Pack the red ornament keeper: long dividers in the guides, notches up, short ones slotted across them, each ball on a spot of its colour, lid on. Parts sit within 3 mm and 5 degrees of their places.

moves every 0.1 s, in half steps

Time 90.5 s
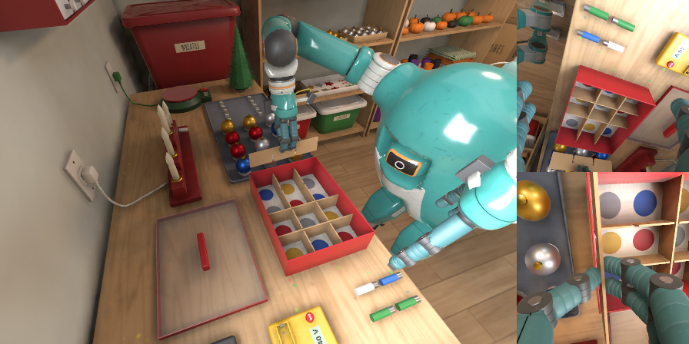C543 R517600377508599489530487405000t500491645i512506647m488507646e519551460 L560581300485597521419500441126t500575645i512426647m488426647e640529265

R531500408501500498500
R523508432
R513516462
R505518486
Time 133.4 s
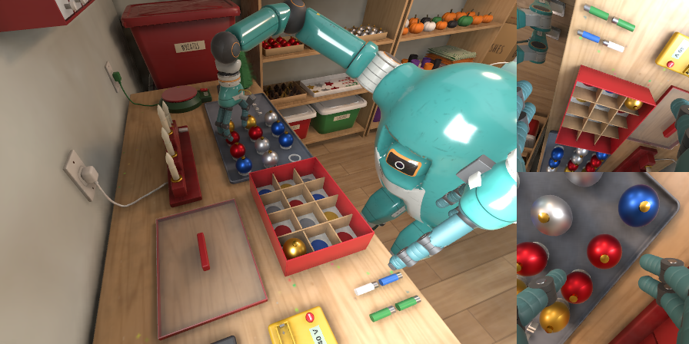C543 R481606411502600499448500415069t500456645i512543647m488542647e526543470 L560581300485597521419500441126t500575645i512426647m488426647e640530265

R504500501500460497500
R504500501500462497500
R503500500498462496500
R503500500498462496500e498500496
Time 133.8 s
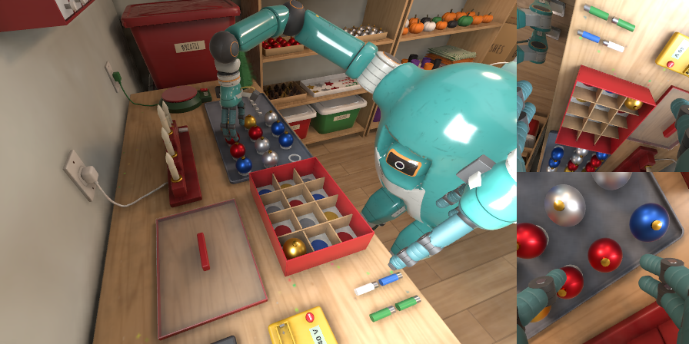C543 R482606411505600499475500403069t500456645i512543647m488543647e526545470 L560581300485597521419500441126t500575645i512426647m488426647e640530265

R504502501501462496500
R503500500500462497500
R503500500498460496500
R504502501498462496500
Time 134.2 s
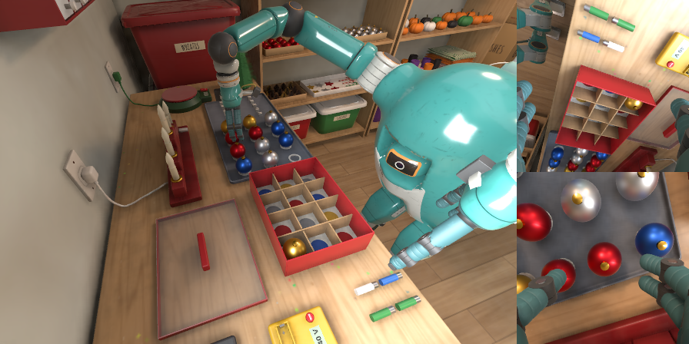C543 R483606411508600500504499400069t500456645i512543647m488543647e525545470 L560581300485597521419500441126t500575645i512426647m488426647e640530265

R504500498500462497500
R503500500500460497500
R503500500498462496500e498498493
R504502501498462496500
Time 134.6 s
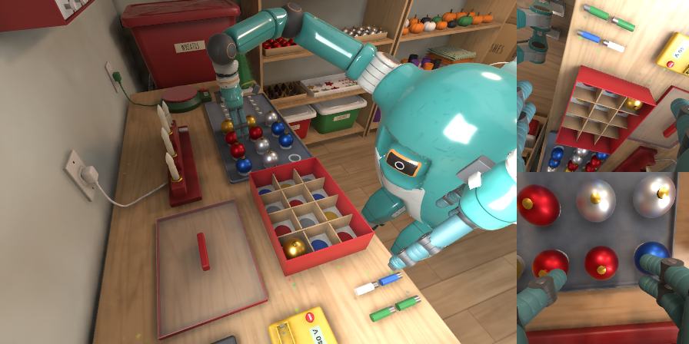C543 R483606411510599501532498405069t500456645i512543647m488543647e524546469 L560581300485597521419500441126t500575645i512426647m488426647e640530265

R504500501500462497500
R504502501498462496500
R503500500496462495500
R503500500495462496500
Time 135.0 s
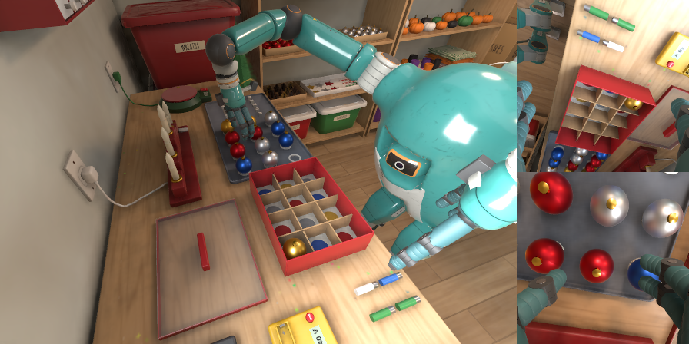C543 R484606411513599502557495418069t500456645i512543647m488543647e524547468 L560581300485597521419500441126t500575645i512426647m488426647e640530265

R503500500494462495500
R504502501495462494500
R504502501494462495500e497502498
R503500500495462496500
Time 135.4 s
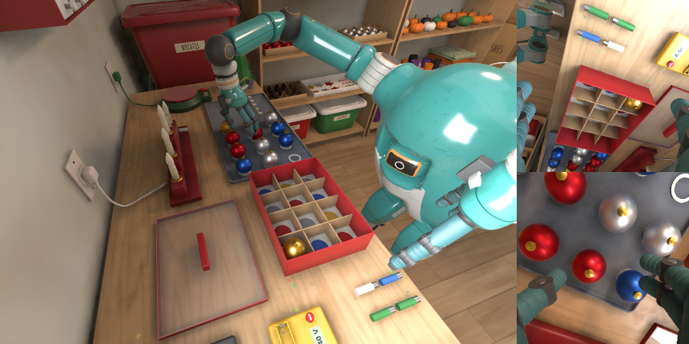C543 R485606411516599502578489438069t500456645i512543647m488543647e523548468 L560581300485597521419500441126t500575645i512426647m488426647e640530265

R503500500495464496500
R503502500495472496500
R503500500497478498500
R503500500498480499500
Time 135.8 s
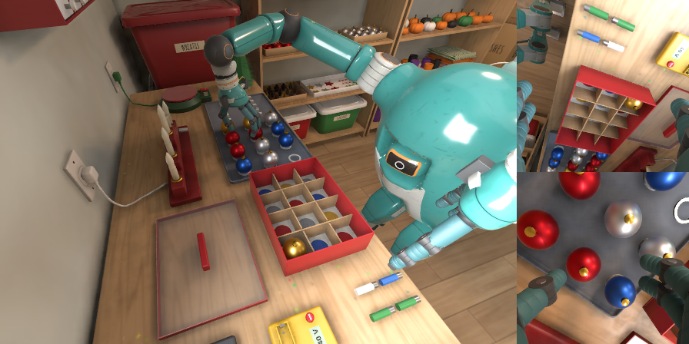C543 R486606411517598502588486454069t500456645i512543647m488543647e523549468 L560581300485597521419500441126t500575645i512426647m488426647e640530265

R503500500497480498500
R503502500496474495500
R502502501496468495500
R501500498495464496500e498498493
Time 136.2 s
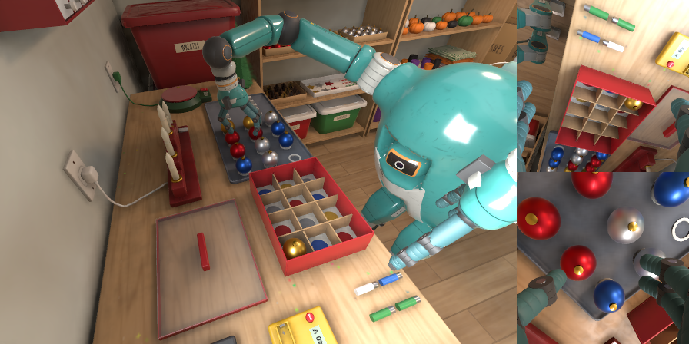C543 R486607411520598504595482476069t500456645i512543647m488543647e522551467 L560581300485597521419500441126t500575645i512426647m488426647e640530265

R503500500495462496500
R503502500494462495500
R503504500494462495500
R503504500495464496500
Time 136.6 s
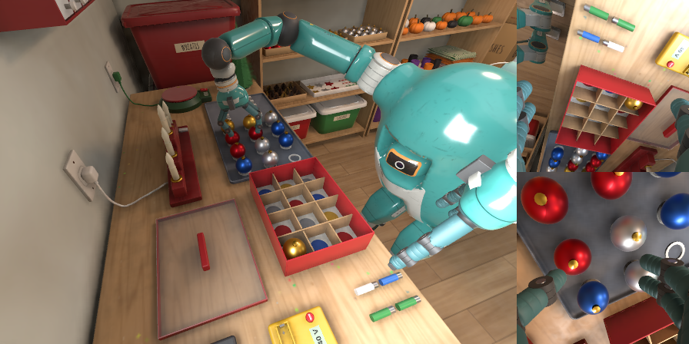C543 R487607411522598505598478501069t500456645i512543647m488543647e521551467 L560581300485597521419500441126t500575645i512426647m488426647e640529265

R504510501495468496500
R503524500497480498500
R500534500
R500526500
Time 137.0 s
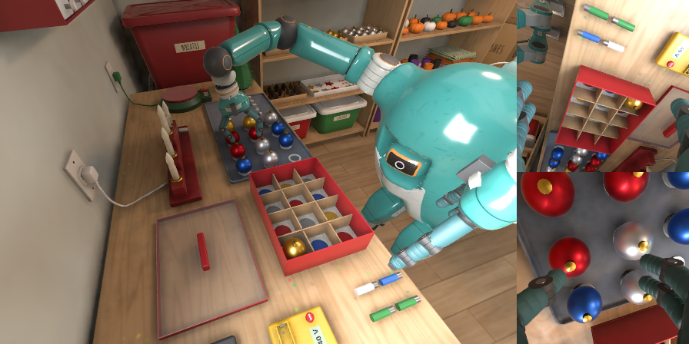C543 R487612411522597506596477516069t500456645i512543647m488543647e520554467 L560581300485597521419500441126t500575645i512426647m488426647e640529265

hold
hold
hold
Rt500491500i500491500m500510500
Ri500493501
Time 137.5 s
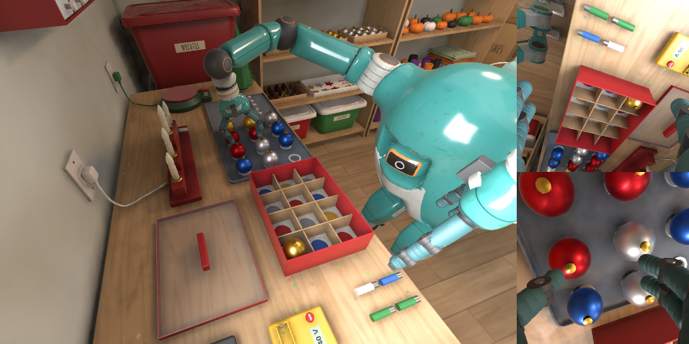C543 R487613411522597506596477516074t500452646i512539647m488547647e520554467 L560581300485597521419500441126t500575645i512426647m488426647e640529265

Rt500492500i500490499m500510499
Rt500494500i500490499m500510499
Rt500495500i500490498m500510498
Rt500495500i500491498m500510498
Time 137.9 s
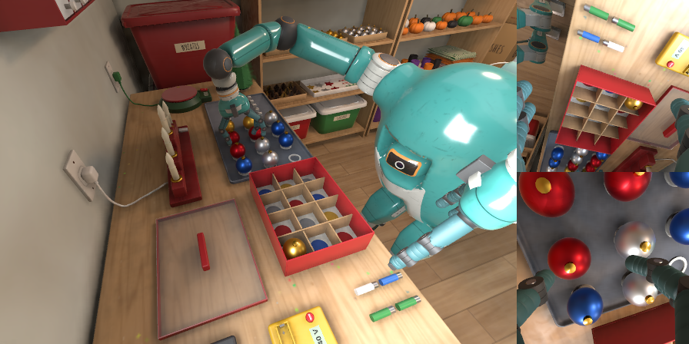C543 R487613411522597506596477516082t500444646i512528646m488559646e520554467 L560581300485597521419500441126t500575645i512426647m488426647e640529265

Rt500496500i500491498m500510498
Rt500496500i500492499m500510498
Rt500496500i500493499m500510497
Rt500496500i500493499m500510497
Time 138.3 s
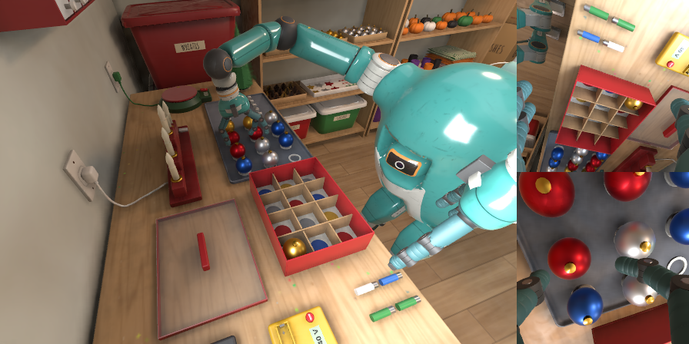C543 R487613411522597506596477516088t500439646i512518644m488571643e520554467 L560581300485597521419500441126t500575645i512426647m488426647e640529265

Rt500496500i500493499m500510496
Rt500496500i500493499m500508497
Rt500496500i500493499m500506498
Rt500497500i500493499m500504499
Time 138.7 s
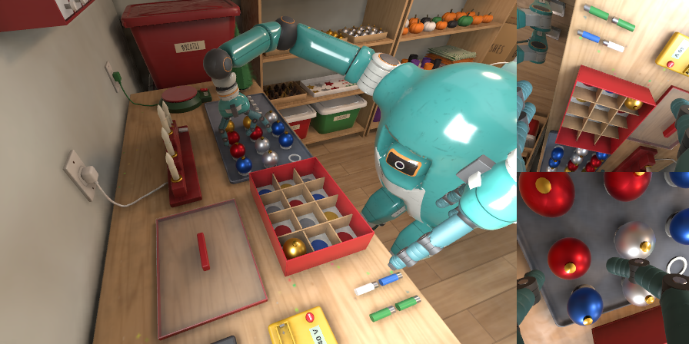C543 R487613411522597506596477516094t500434646i512510643m488580640e520554467 L560581300485597521419500441126t500575645i512426647m488426647e640529265

Ri500493498m500504499
Ri500493498m500504499
Ri500493498m500504499
Ri500493498m500504499
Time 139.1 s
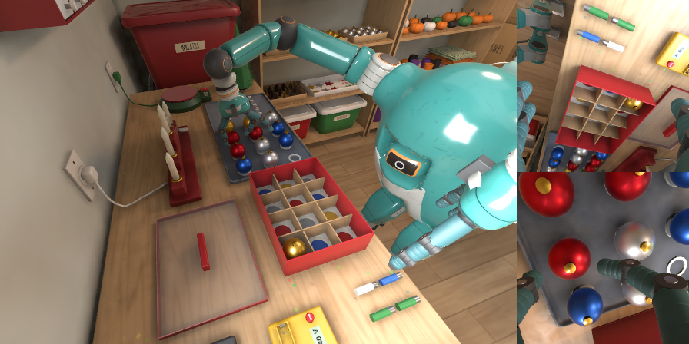C543 R487613411522597506596477516094t500433646i512503641m488585639e520554467 L560581300485597521419500441126t500575645i512426647m488426647e640529265

Ri500494498m500504498
Rm500504498
Rm500504498
hold
Rm500502499
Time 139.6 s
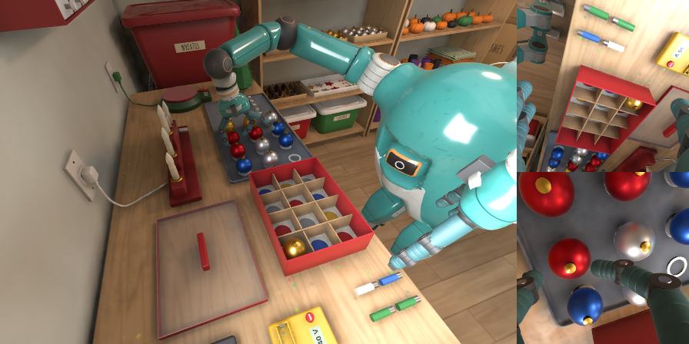C543 R487613411522597506596477516094t500433646i512498639m488591636e520554467 L560581300485597521419500441126t500575645i512426647m488426647e640529265

R500514497503500500500m500502499e499498494
R498528496504500498500e494504488
R498534496m500502499e493508490
R497530498m500502499e495510496
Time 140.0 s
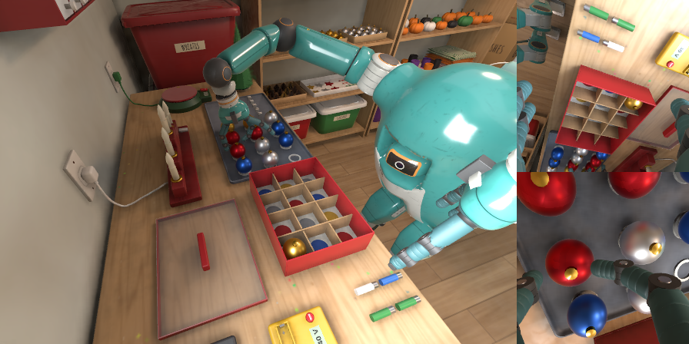C543 R487618410523597508596476516095t500433646i512497639m488593635e519555465 L560581300485597521419500441126t500575645i512426647m488426647e640530265

R500526500
R504518501m500502499
Rm500502499
R502502501
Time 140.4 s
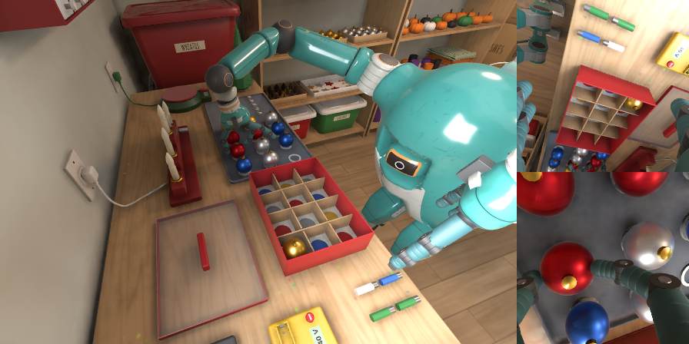C543 R488621410523597508596476516096t500433646i512497639m488595634e519557465 L560581300485597521419500441126t500575645i512426647m488426647e640530265

Rm500502499
Rm500502499
Rt500504500i500497498m500502499
Ri500497497m500502498
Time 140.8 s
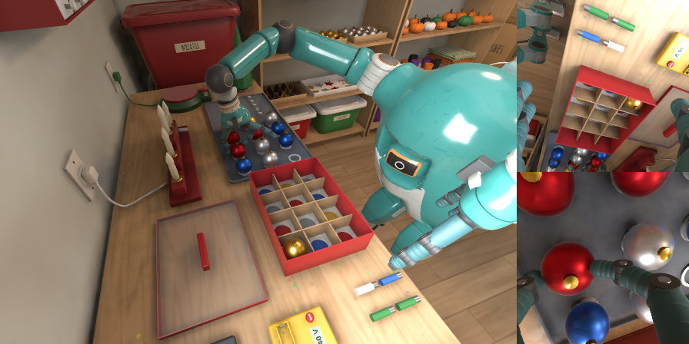C543 R488621410523597508596476516095t500435646i512496638m488598632e519557466 L560581300485597521419500441126t500575645i512426647m488426647e640530265

Rt500504500m500502498
Rt500504500i500497497
Rt500504500i500495497m500501500
Rt500504500i500494496
Rt500504501
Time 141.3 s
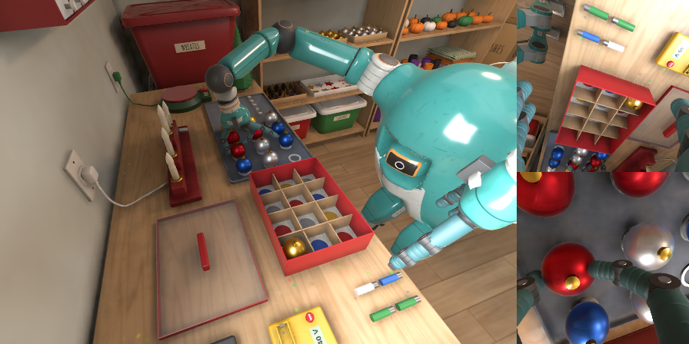C543 R488621410523597508596476516094t500436645i512495637m488600631e519557466 L560581300485597521419500441126t500575645i512426647m488426647e640530265

Rt500505502m500502498
Rt500504502m500503497
hold
hold
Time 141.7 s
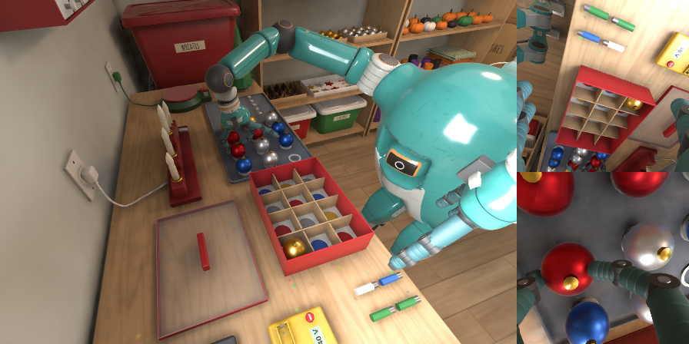C543 R488621410523597508596476516096t500436646i512495637m488602629e519557466 L560581300485597521419500441126t500575645i512426647m488426647e640530265

R500492500
R500480500
R498464499
R500452497
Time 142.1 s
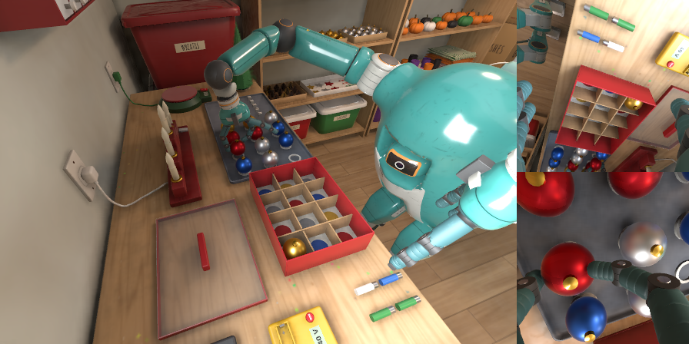C543 R487617410523597507596476516096t500435646i512495637m488603628e519555465 L560581300485597521419500441126t500575645i512426647m488426647e640530265

R503432492
R508420483500498500500e506466485
R518434463500488500500
R526464445499478502500
